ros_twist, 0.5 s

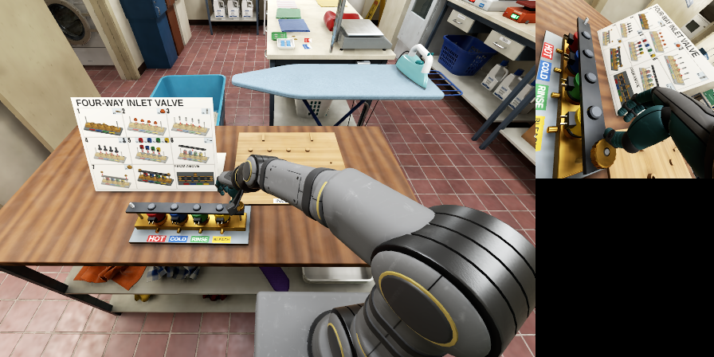R 386 266 975, 5 5 -100, 70 71 7, 28, tips 22 23 103, 20 64 105, 6 64 105. Base. Camera 17 161 1480, 65 0 -76, 1 -100 0

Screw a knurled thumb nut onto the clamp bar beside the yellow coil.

twist: {linear: {x: -0.031, y: -0.011, z: -0.001}, angular: {x: 0.00, y: 0.00, z: 0.00}}
gripper: {position: 0.044}
thumb: {thumb_x: -0.019, thumb_y: -0.022, thumb_z: 0.000}
index: {index_x: 0.000, index_y: 0.000, index_z: 0.000}
middle: {middle_x: 0.000, middle_y: 0.000, middle_z: 0.000}
cmd_vel: {linear: {x: 0.000, y: 0.000}, angular: {z: 0.000}}
